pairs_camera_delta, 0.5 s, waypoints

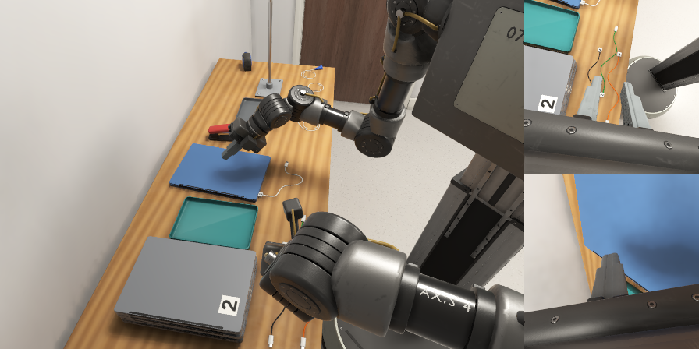R -110 -60 1052, -70 56 44, 70 43 57, 0. L 67 143 622, 11 8 99, 99 12 -12, 26. Camera 794, 0 -70 -72

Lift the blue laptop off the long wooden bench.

R: position x=+1 y=+24 z=+29 rotation rx=+0.1 ry=+0.0 rz=+0.0 | L: position x=+0 y=+0 z=+0
